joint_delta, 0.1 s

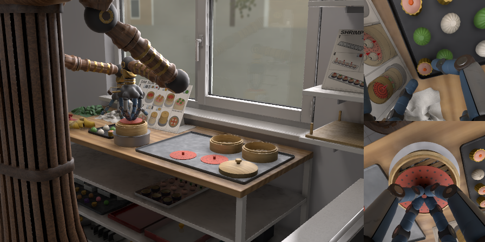R joints 29 51 -91 106 52 -99 61, 555 16 143, 0 0 -100, 97 23 0, 8, tips 0 -14 179, 14 0 179, 0 13 179, -13 0 179. L joints 35 61 -87 59 65 -76 44, 809 281 62, 1 -4 -100, -95 -31 0, 46, tips 0 33 179, 146 0 157, 0 -33 178, -144 0 159. Torso joints 491. Base. Camera -1127 -1369 670, 82 52 -25, 53 -85 0

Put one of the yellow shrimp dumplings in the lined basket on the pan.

R503491490485488515490492t500504498i493500496m500493496r507500497 L497499501495500502498500t500500500i501500500m500500500r498500498 B500500500
